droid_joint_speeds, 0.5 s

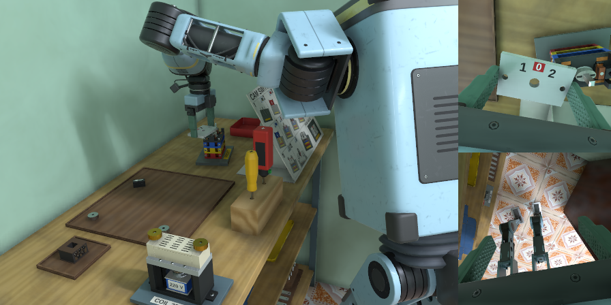R joints 101 37 -57 131 -77 116 -85, 330 -157 300, 0 0 -100, 0 -100 0, 110. L joints -41 124 38 93 106 -63 76, 494 423 135, -1 0 -100, 77 -64 -1, 89. Torso joints 459. Base. Camera -723 545 572, 91 -15 -39, -18 -98 -4

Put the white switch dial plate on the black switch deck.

[0.00, 0.00, 0.00, 0.00, 0.00, 0.00, 0.00, 0.00, -0.27, 0.40, 0.19, -0.48, 0.24, -0.03, 0.57, 0.22, -0.001, 0.000, 0.000, 0.000]
